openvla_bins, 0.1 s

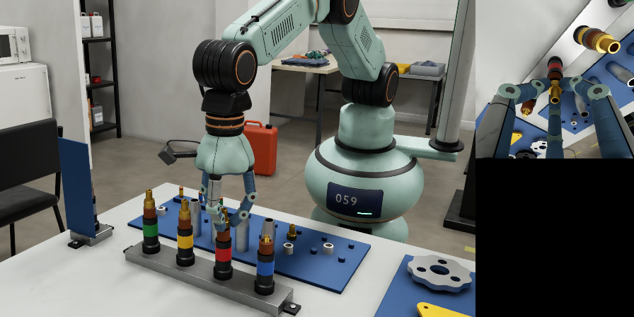R -23 100 776, -2 95 32, 33 -29 90, 14, tips 0 -15 146, 13 8 147, -13 7 146. Base. Camera 469, 2 -95 -32

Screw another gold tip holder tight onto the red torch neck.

128 128 128 128 107 121 29 128 125 128 131 130 129 125 129 129 128 128 128
